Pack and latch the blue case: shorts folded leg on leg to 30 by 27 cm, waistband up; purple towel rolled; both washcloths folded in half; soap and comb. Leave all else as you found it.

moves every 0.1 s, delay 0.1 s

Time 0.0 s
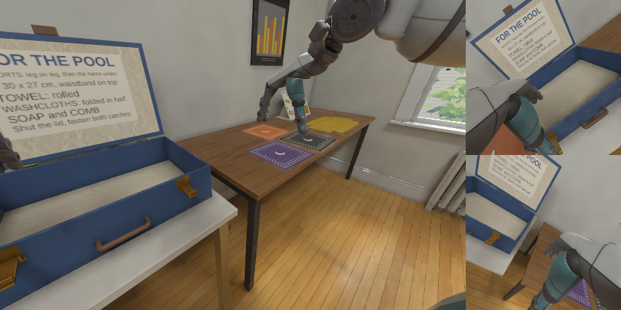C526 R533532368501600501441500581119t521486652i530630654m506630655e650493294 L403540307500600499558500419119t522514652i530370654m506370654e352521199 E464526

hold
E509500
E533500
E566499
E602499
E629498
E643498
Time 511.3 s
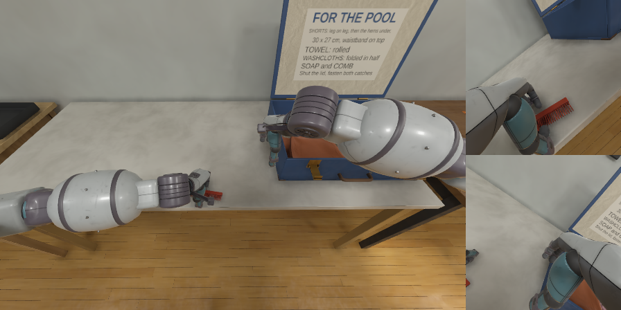C549 R531606351497600500493500600093t521502653i530615655m506615655e643573288 L470658336500600500483500401028t524475633i525409635m509446593e355586279 E500549

hold
L500501500
L500502500
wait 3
L500501500
L500502500
hold
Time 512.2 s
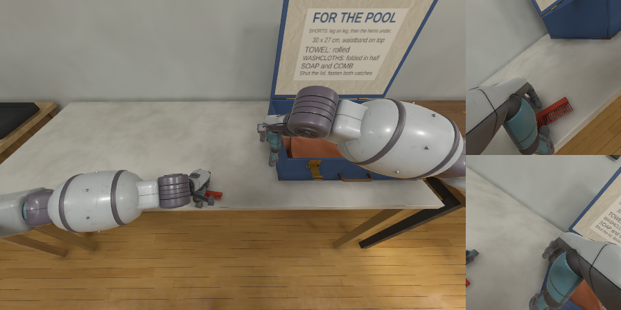C549 R531606351497600500493500600093t521502653i530615655m506615655e643573288 L470659336500600500483500401028t524475633i525409635m509446593e355586279 E500549

hold
L500501499502500500500
L500501499503500499500t500499500i500501501
Lt500495500i500504501
hold
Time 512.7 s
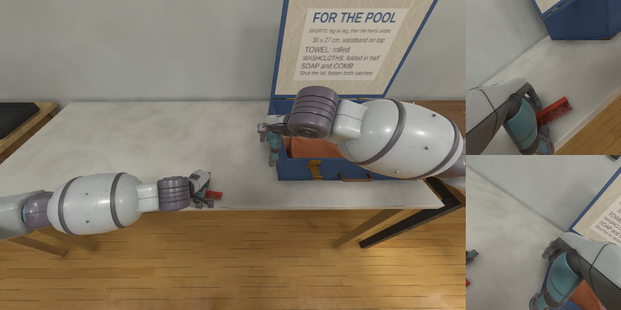C549 R531606351497600500493500600093t521502653i530615655m506615655e643573288 L470659336501600502483503401027t524475633i525409635m509446593e355587278 E500549

Lt500496500i500505500
Lt500497500i500505500
Li500505500
Lt500498500i500505500
Lt500497500i500500501
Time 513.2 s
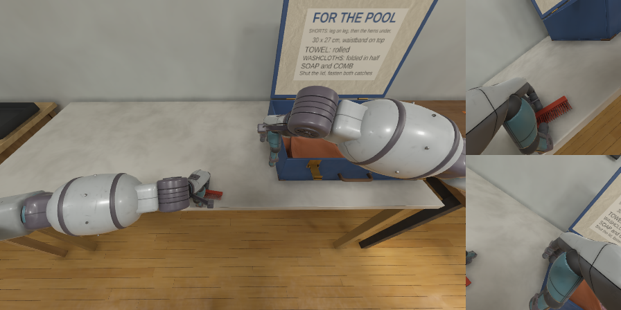C549 R531606351497600500493500600093t521502653i530615655m506615655e643573288 L470659336501600503483503401018t524469633i525416635m509446593e355587278 E500549

Lt500501500i500501500m500500499
Lt500499499i500502499m500500496
hold
Lt500497499i500504499m500500496
Lm500500496
Lm500500496
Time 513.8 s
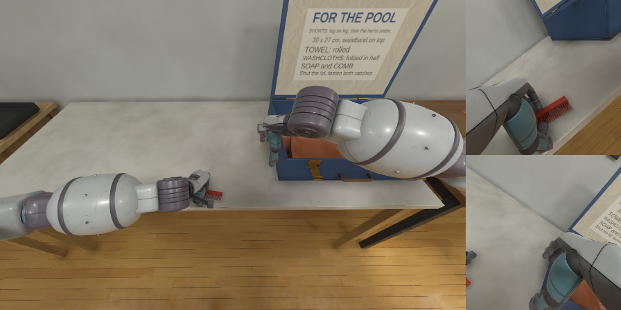C549 R531606351497600500493500600093t521502653i530615655m506615655e643573288 L470659336501600502483503401017t524469633i526418635m509446589e355587278 E500549

Lm500500496
Lm500500496
hold
Lm500499497
hold
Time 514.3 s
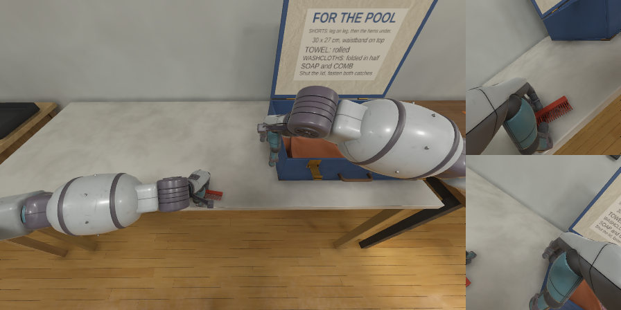C549 R531606351497600500493500600093t521502653i530615655m506615655e643573288 L470659336501600502483503401016t524468633i526417635m509445583e355587278 E500549

hold
L500499501
L500497501
L500494501
L500493500e499494503
L500491500
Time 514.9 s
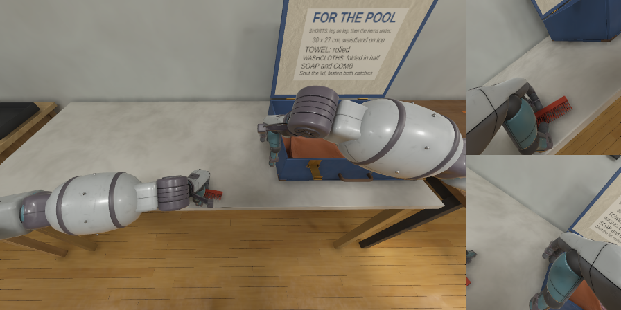C549 R531606351497600500493500600093t521502653i530615655m506615655e643573288 L470658336501600503483503401017t524468633i526417635m509444581e355586278 E500549

L500491500
L500490500
L500490500
L500490500
L500490500
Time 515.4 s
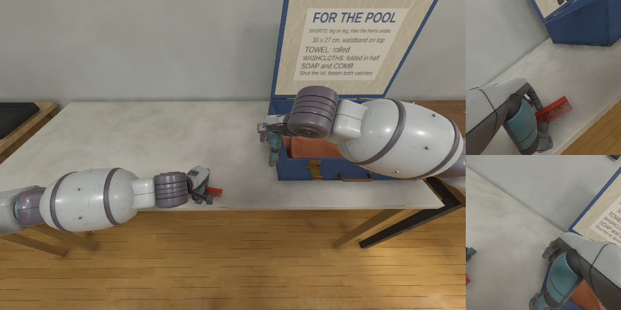C549 R531606351497600500493500600093t521502653i530615655m506615655e643573288 L470652336501600503483503401017t524468633i526417635m509444581e354584279 E500549

L500490500
L500491500
L500494500
hold
hold
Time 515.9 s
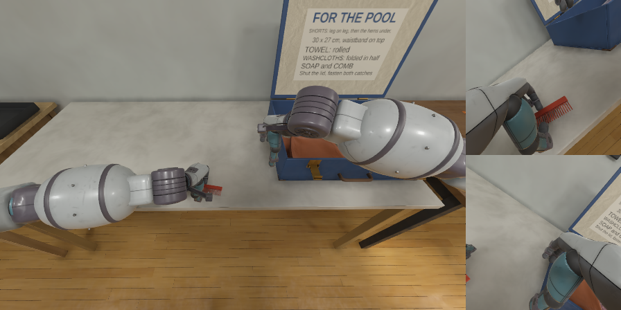C549 R531606351497600500493500600093t521502653i530615655m506615655e643573288 L470649336501600503483503401017t524468633i526417635m509444581e354582279 E500549

hold
L500496500
L500491501
L500485502
L500481503e499489506
L500477505
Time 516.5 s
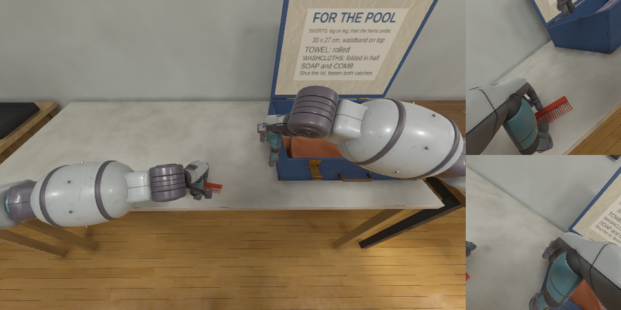C549 R531606351497600500493500600093t521502653i530615655m506615655e643573288 L470645337501600503483503401017t524468633i526417635m509444581e353581279 E500549

L500476507
L500476508
L500477508
L500478509
L500479510
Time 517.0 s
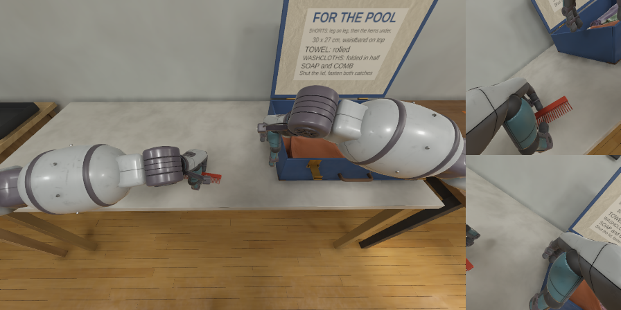C549 R531606351497600500493500600093t521502653i530615655m506615655e643573288 L470633340501600503483503401017t524468633i526417635m509444581e353576282 E500549

L500479512e502487508
L501480513
L501479515
L500481516
L500481518
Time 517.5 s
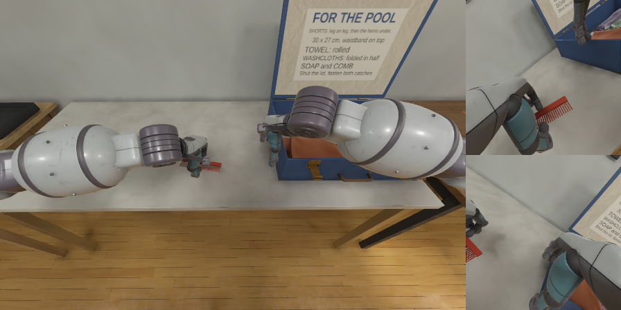C549 R531606351497600500493500600093t521502653i530615655m506615655e643573288 L470623347501600503483503401017t524468633i526417635m509444581e354571286 E500549

L501482519
L501482521
L501483522
L501486520e505491510
L500487519e505491509
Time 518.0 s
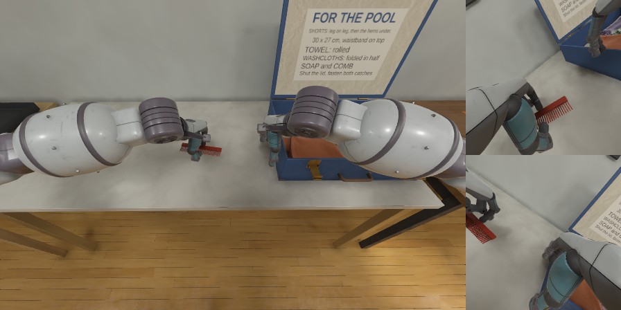C549 R531606351497600500493500600093t521502653i530615655m506615655e643573288 L471614357501600502483502401017t524468633i526417635m509444581e356567291 E500549

L500490516e504493507
L500493511
L500497506
hold
hold
